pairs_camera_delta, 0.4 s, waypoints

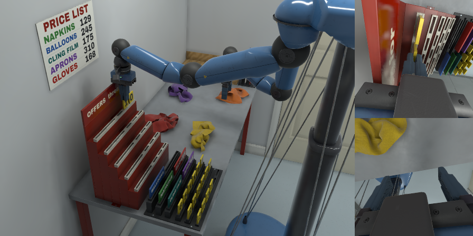R 265 -137 1854, -1 84 54, 34 -50 79, 94. L -227 -90 1486, -1 84 54, 94 20 -28, 5. Base. Camera 1097, 1 -84 -54

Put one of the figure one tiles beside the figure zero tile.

R: position x=+0 y=+0 z=+0 | L: position x=+0 y=+0 z=+0 grip=+16 | base forward=+0 left=+0 turn_left=+0.0
